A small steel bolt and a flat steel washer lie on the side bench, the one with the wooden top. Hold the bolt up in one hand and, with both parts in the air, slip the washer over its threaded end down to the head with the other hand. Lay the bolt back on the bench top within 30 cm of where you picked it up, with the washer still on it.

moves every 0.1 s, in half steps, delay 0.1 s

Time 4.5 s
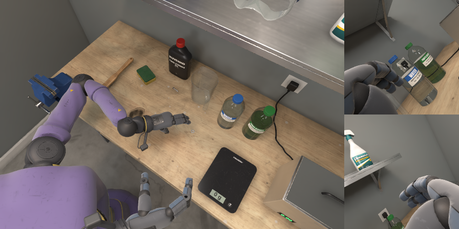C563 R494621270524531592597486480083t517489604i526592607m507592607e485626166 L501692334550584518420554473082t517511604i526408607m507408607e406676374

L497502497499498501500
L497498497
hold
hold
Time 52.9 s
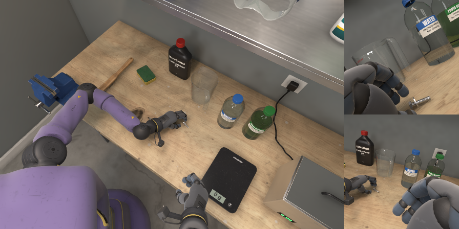C563 R506666273463588531565501576021t517522605i526558606m507558606e494654171 L506717350550585516437548439030t518480606i526434607m507434607e405685372

L503466503507530510500t498506500
L501476501507532510500
L503484500505534512500
L504488502505534512500t500499500
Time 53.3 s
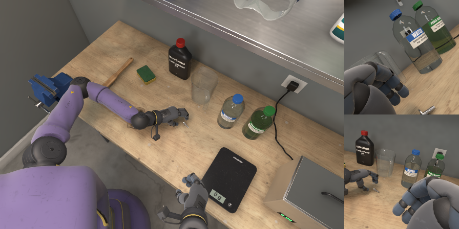C563 R505666273463588531565501576021t517522605i526558606m507558606e494654171 L507712351545589509421544458036t516486606i526434607m507434607e401678374

L504490502507534510500
L504492502508534512500
L504494502507534513500
L503494503505534512500
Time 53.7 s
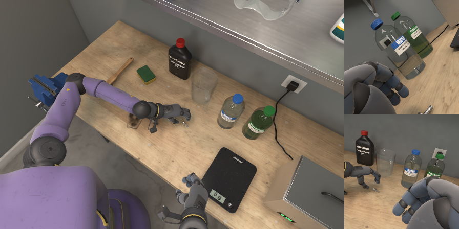C563 R506666273463588531565501576021t517522605i526558606m507558606e494654171 L508711351538592502409538483035t516485606i526434607m507434607e399674375

L503496503507534510500
L504496502508534512500
L506498500508534512500
L506498500508534512500
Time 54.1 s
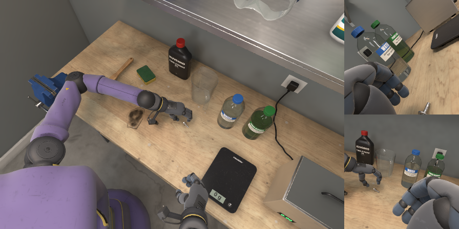C563 R506666273463588531565501576021t517522605i526558606m507558606e494654171 L509711352530595498405531508035t516485606i526434607m507434607e401673375

L503498500508532512500
L504498499507534513500
L506498500507534513500
L506498500507534510500
